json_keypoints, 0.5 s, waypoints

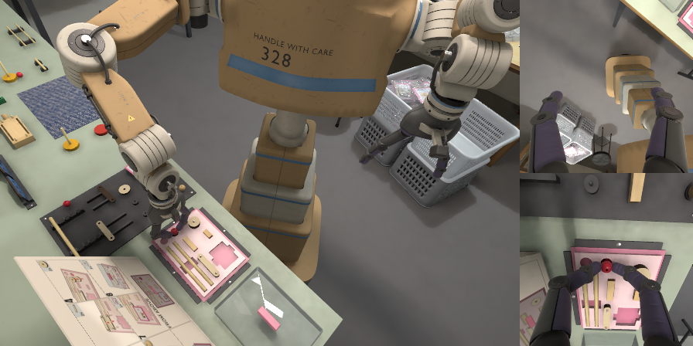R 415 -241 22, 1 1 -100, -83 56 0, 13, tips 0 -15 145, 0 15 146. L 299 233 290, 0 0 -100, 0 -100 0, 126, tips 0 75 146, 0 -74 147. Base. Camera 748 -13 757, -61 -5 -79, -18 98 8
{"right": {"points": [413.9, -241.7, 142.4, 428.4, -250.2, 22.5, 401.2, -232.0, 22.4], "thumb": [0.0, -14.8, 145.4], "index": [0.0, 14.6, 146.0]}, "left": {"points": [299.1, 232.5, 410.0, 298.9, 159.6, 289.9, 299.1, 305.7, 290.1], "thumb": [0.0, 74.6, 146.0], "index": [0.0, -74.1, 146.5]}, "base": [0.0, 0.0, 0.000]}

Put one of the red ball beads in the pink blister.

{"right": {"points": [414.0, -241.7, 142.4, 430.7, -251.8, 22.5, 399.0, -230.5, 22.4], "thumb": [0.0, -17.1, 145.6], "index": [0.0, 16.7, 146.1]}}
